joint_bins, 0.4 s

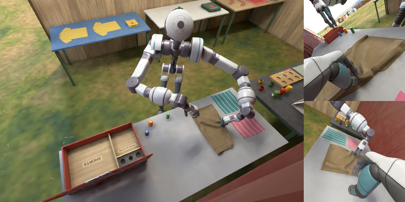R joints 100 18 -78 94 92 -65 -26, 639 194 199, 0 -1 -100, -12 99 -1, 40, tips 21 28 153, 30 88 155, 6 88 155. L joints 40 71 -22 86 109 -76 -80, 586 547 39, 0 0 -100, -22 97 0, 0, tips 20 -53 151, 33 -69 155, 6 -66 152. Torso joints 469. Base. Camera 1449 -23 1369, -61 -9 -78, -16 99 0

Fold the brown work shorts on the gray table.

128 128 128 128 128 128 128 85 128 128 128 128 128 128 128 128 128 128 128 128 128 128 128 128 23 128 140 131 127 119 131 128 123 129 128 128 128 128
